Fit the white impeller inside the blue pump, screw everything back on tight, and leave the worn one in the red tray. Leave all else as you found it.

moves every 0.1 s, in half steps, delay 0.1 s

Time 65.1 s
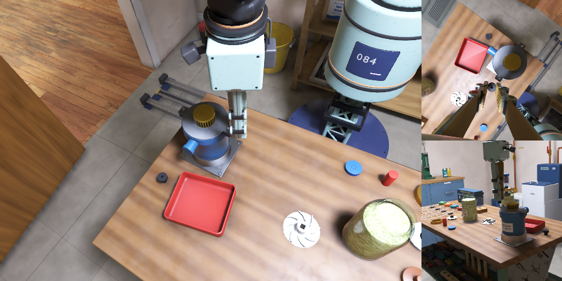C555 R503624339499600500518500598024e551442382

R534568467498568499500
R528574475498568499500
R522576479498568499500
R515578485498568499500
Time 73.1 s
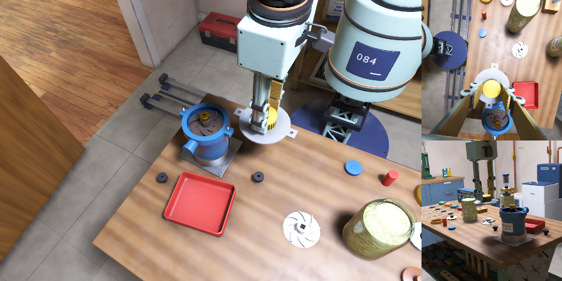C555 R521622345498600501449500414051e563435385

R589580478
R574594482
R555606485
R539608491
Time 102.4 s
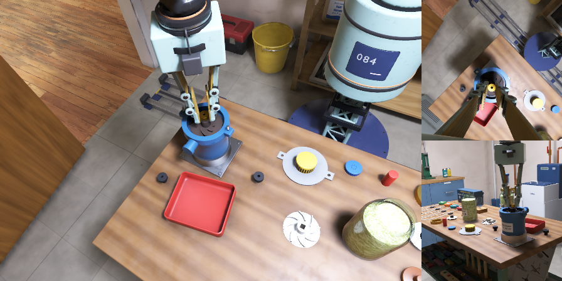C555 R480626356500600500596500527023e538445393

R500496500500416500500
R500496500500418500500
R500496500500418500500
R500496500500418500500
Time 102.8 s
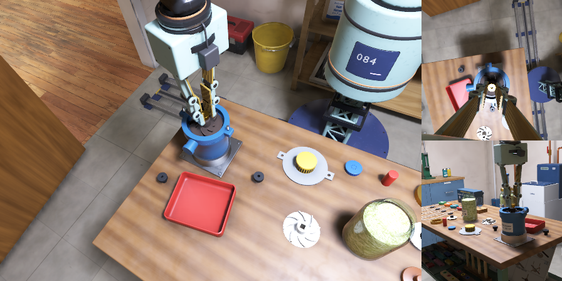C555 R480625356500600500563500578023e538445393

R500498500500416500500
R500498500500418500500
R500498500500418500500
R500500500500418500500
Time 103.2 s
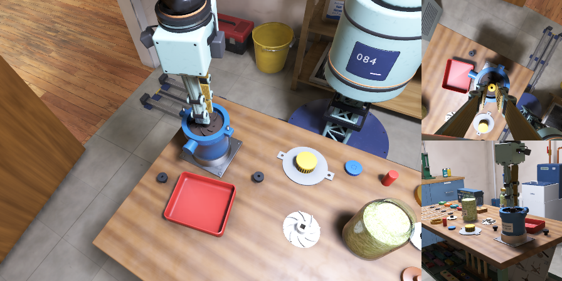C555 R480625356500600500506500600023e538444393

R500500500500428500500
R500500500500458500500
hold
hold
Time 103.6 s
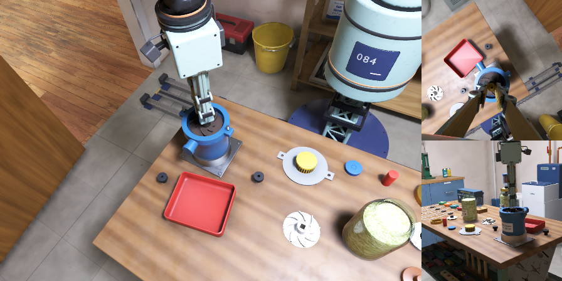C555 R480625356500600500465500594023e538444393

R503482499500502500500
R509466500
R534472502500504500500
R563494506500508500500
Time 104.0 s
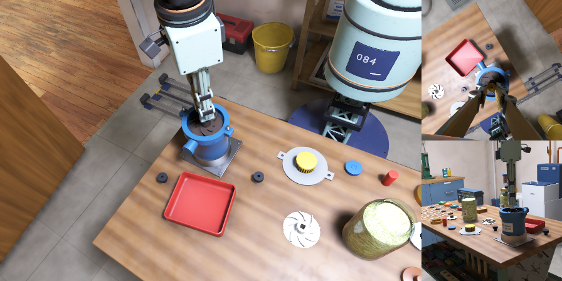C555 R482620356500600500466500594023e542441395

R590518510500510500500
R604532512501508498500
R603550511500508496500
R594566509500508496500
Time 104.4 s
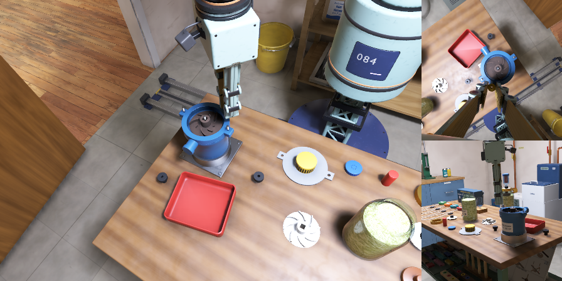C555 R501625358498600500472500596023e549438392

R579584509500508496500
R560596507499508497500
R541606505499508497500
R529606504501508498500
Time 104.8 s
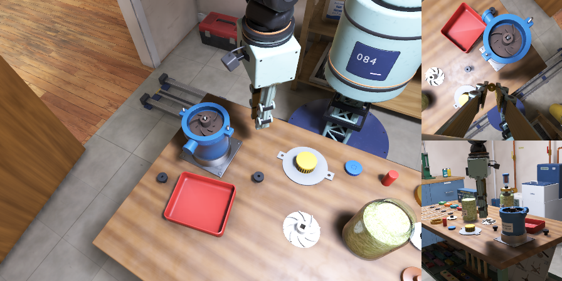C555 R516644359499600500478500597023e542448380

R514590502501508498500
R506566501500506500500
R502542501
R502526501
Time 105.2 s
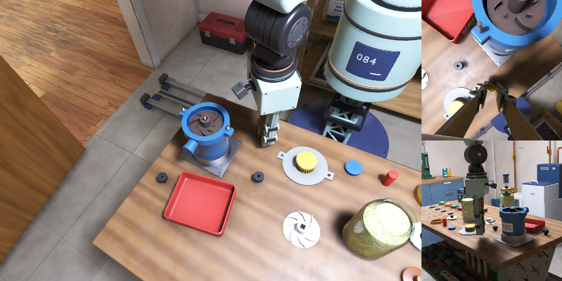C555 R519661360500600501483499598023e532461371

R502510501
R500502500500500500517
hold
hold
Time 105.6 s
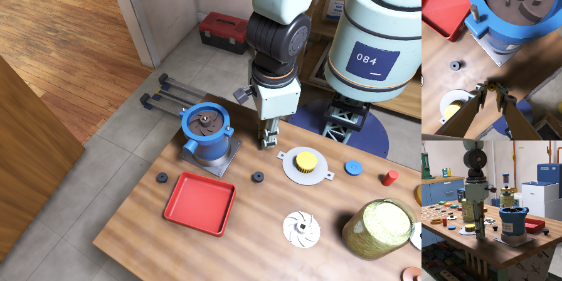C555 R519664360500600500483500598023e531462370

hold
hold
hold
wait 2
R500474500500502500500
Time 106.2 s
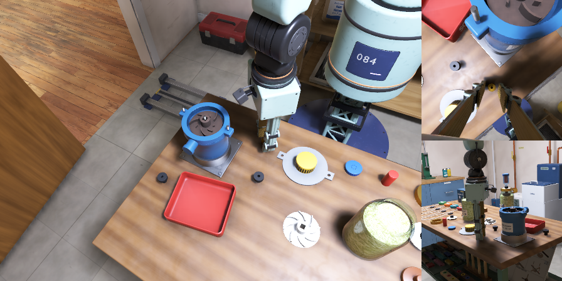C555 R519663360500600500483500598040e531462370

R500444500500506500500
R496410500500518500500
R486392498500532500500
R469382497500538500500
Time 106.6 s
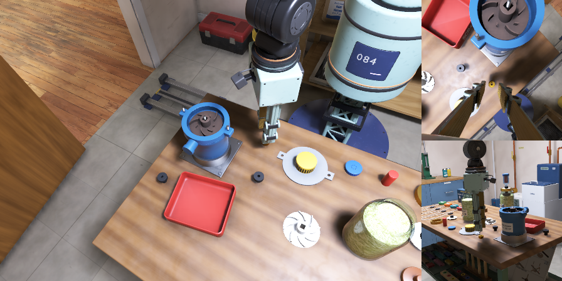C555 R518647359500600500496500600040e542448380

R450386495500540500500
R425402491501540498500
R407418491501538498500
R389440488501538498500
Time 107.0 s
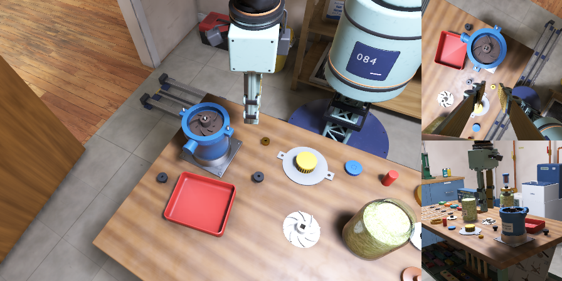C555 R504625358500600500524500597040e550438393

R383460487500538500500
R395478490502534501500
R417490494501530503500
R450504495500518504500
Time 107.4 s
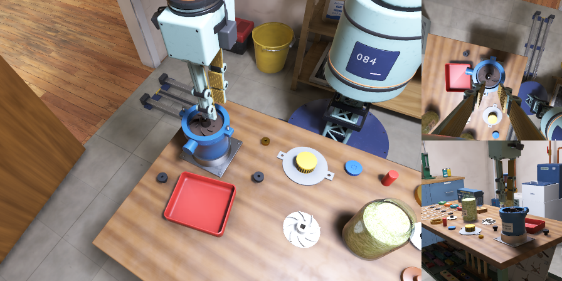C555 R483619356502600500547499588040e542441396

R479514497500508504500
R496514500
hold
hold
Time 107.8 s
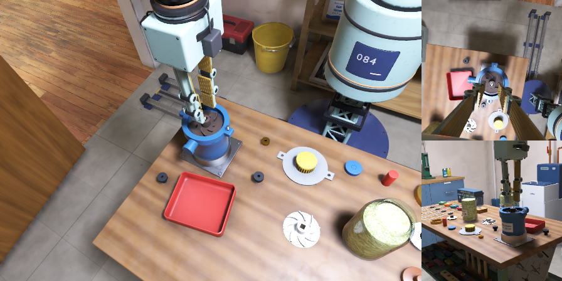C555 R480621356500600500550500586040e540443395

hold
hold
R500516500500500500496
R500532500
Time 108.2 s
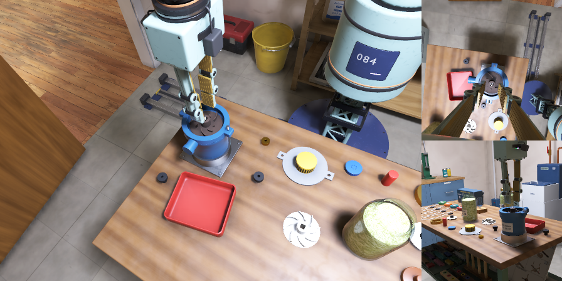C555 R480622356500600500550500586040e540443394

R498538499
R500530500
R500520500
R500514500
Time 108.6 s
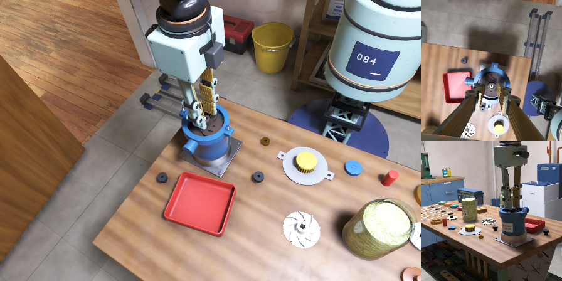C555 R480628356500600500550500586036e536446392

R500506500
hold
hold
R500500500500500500464
R500500500
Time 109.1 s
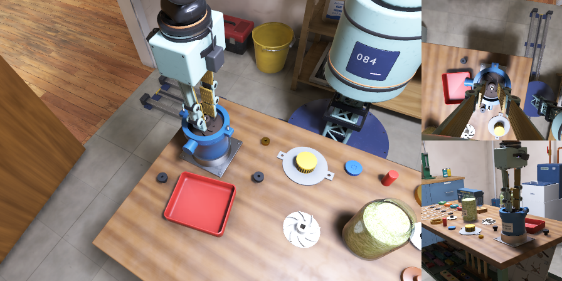C555 R480629356500600500550500586036e536447392

hold
hold
hold
hold
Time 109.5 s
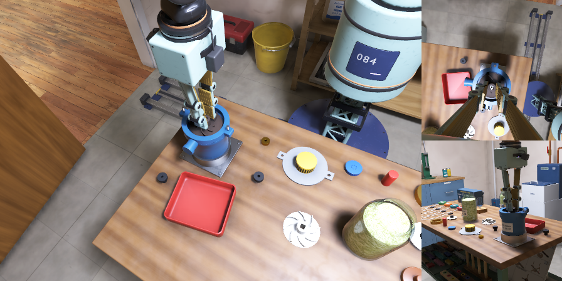C555 R480629356500600500550500586024e535447392

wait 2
R500492500
R500482500
R500474500
R500464500500502500500
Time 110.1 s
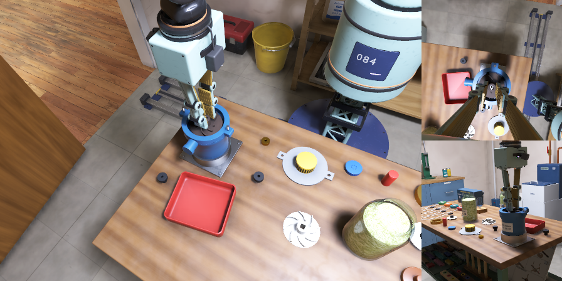C555 R480628356500600500550500586024e536446392

R498448499500506500500
R499428493500514500500
R499448469500526500500
R495492438500536500500
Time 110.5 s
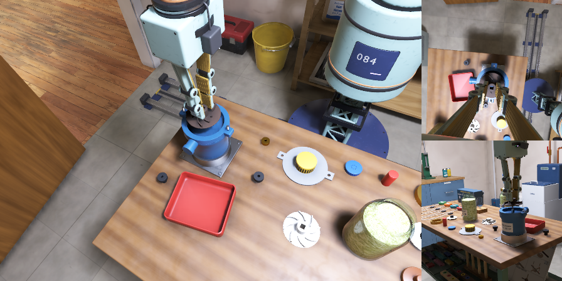C555 R480616353499600499560501580024e543441395

R488520405501538498500
R486524384501540498500
R487536378497540501500
R487558387497540503500
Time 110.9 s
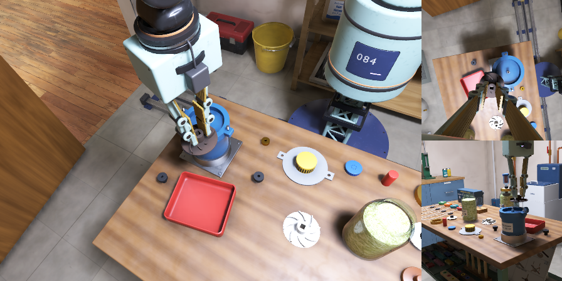C555 R477621331501600502581498559024e539450380

R490586410495540502500
R493604433495540502500
R496602461494536504500
R498584484495530502500
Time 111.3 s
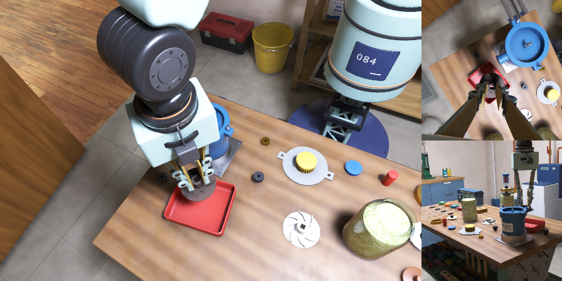C555 R475640316501600502594498534024e531465366

R501556498495520502500
R500536500
R502514501499502502500
hold
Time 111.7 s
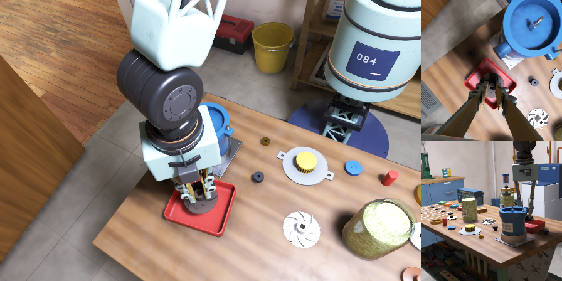C555 R475649315500600500597500525024e528470363

R499500502
hold
R500502500
hold
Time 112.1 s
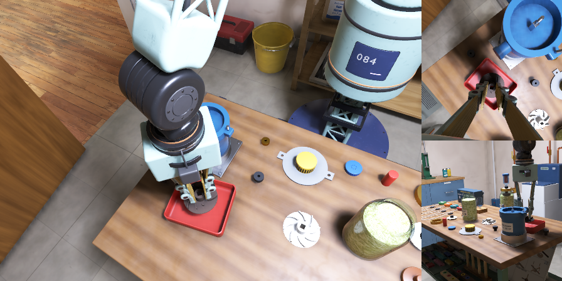C555 R475649315500600500597500525024e528470363

hold
hold
R500520500
R500540500
R500548500
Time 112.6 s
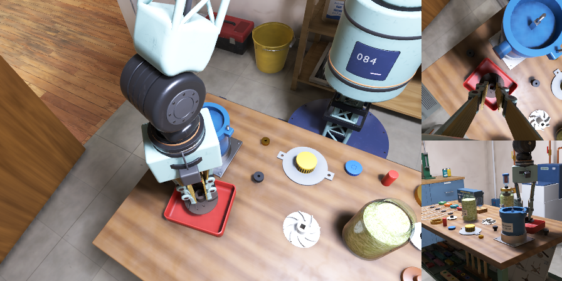C555 R475653315500600500597500525024e526473361

R502536501
R500526500
R500518500
R500508500
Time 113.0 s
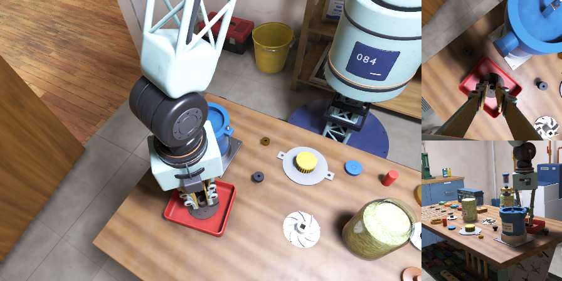C555 R475659315500600500597500525024e524477359

R500502500500500500514
hold
hold
hold
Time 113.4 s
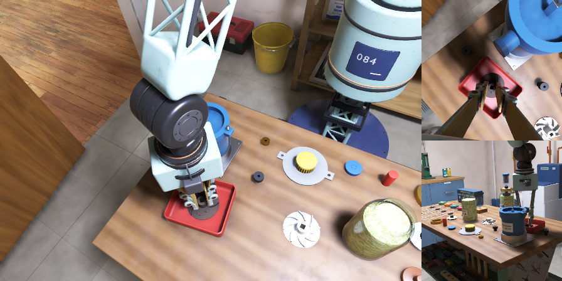C555 R475660315500600500597500525036e524477359

hold
hold
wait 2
R500478500
R503456499500498500500
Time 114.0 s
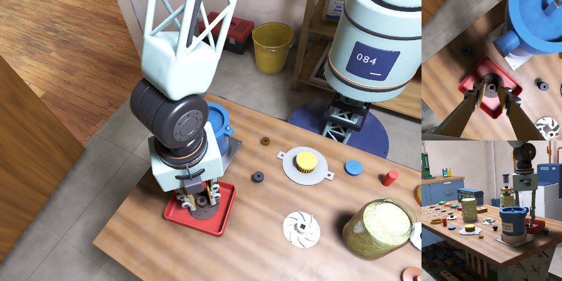C555 R475658315500600500597500525038e525476360

R520448496500486500500
R541460487500472500500
R575476479500464500500
R599484470500460500506
